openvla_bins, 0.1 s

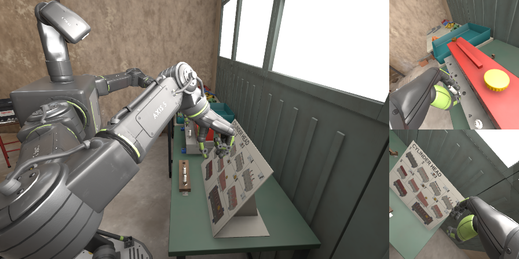R 50 64 522, -4 92 40, 94 -10 33, 25, tips 15 27 124, 24 67 126, 6 67 125, -10 40 66, -21 39 60. L -46 -49 1172, 23 88 42, 4 43 -90, 9, tips 15 -34 124, 24 -57 125, 6 -60 125, -10 -43 56, -22 -42 51. Base. Camera 1403, 3 -91 -40

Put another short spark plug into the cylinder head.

128 128 128 128 128 128 66 128 128 128 128 128 128 128 128 128 128 128 128 128 128 128 130 134 134 129 126 128 0 128 128 128 128 128 128 128 128 128 128 128 128 128 128 128 128 128 128
